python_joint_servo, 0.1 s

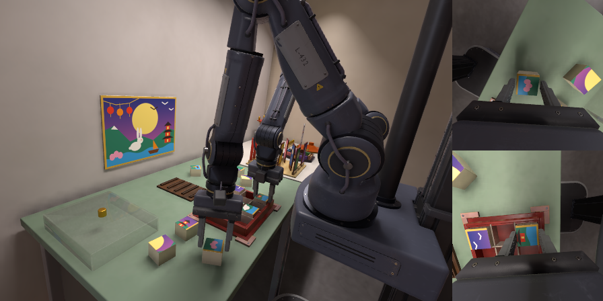R joints -36 59 11 113 -50 41 -3, 299 35 50, 1 -15 -99, -100 -6 0, 45. L joints 7 33 -22 133 -63 17 -23, 281 336 43, -7 13 -99, 87 49 0, 53. Torso joints 543. Base. Camera 27 704 404, 53 -80 -27, -81 -58 10
right.servo_j([-0.625, 1.034, 0.193, 1.974, -0.878, 0.715, -0.045])
right.gripper.move(0.045)
left.servo_j([0.123, 0.578, -0.380, 2.316, -1.101, 0.299, -0.409])
left.gripper.move(0.053)
torso.move(0.543)
base.move(0.000, 0.000, 0.000)

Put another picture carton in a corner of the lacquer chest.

right.servo_j([-0.622, 1.035, 0.192, 1.972, -0.878, 0.717, -0.048])
right.gripper.move(0.053)
left.servo_j([0.126, 0.581, -0.378, 2.314, -1.099, 0.299, -0.411])
left.gripper.move(0.050)
